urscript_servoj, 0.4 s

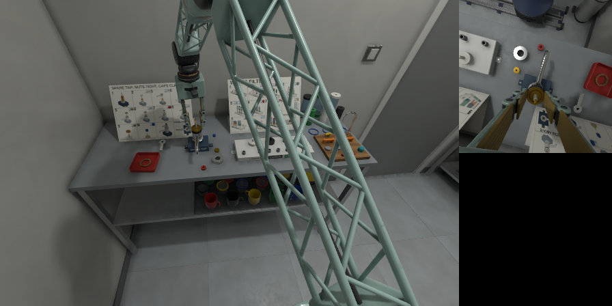R joints -18 48 80 0 53 -170, 898 283 146, 0 0 -100, -13 99 0, 48. Torso joints 143. Camera 62 201 737, 72 -8 -69, -10 -99 0
servoj([-0.3157, 0.8344, 1.3882, -0.0015, 0.9198, -2.9591])
rq_move(186)
set_torso([0.143])

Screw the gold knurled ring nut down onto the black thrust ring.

servoj([-0.3154, 0.8346, 1.3878, -0.0007, 0.9205, -2.4421])
rq_move(200)
